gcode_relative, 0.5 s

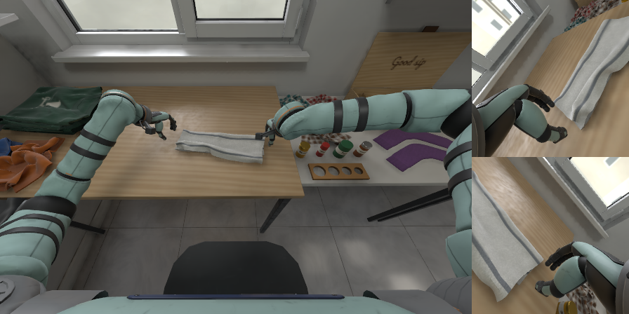R 512 -122 946, 1 1 -100, 100 2 1, 31, tips 13 18 104, 17 61 105, 3 62 105. L 546 256 944, 0 0 -100, -92 39 1, 41, tips 13 -12 104, 18 -66 105, 3 -66 105. Base. Head 0 49. Camera 124 0 1381, 58 0 -82, 0 -100 0

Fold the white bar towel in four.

T1 G91 G1 X-26.8 Y28.7 Z-42.2 A-0.2 B-2.0 C-6.8 S29.9
T1 M100 (thumb) 0.1 -0.9 0.5
T1 M100 (index) 0.0 0.6 0.2
T2 G91 G1 X3.9 Y-29.5 Z-36.5 A-0.1 B0.0 C14.9 S40.9
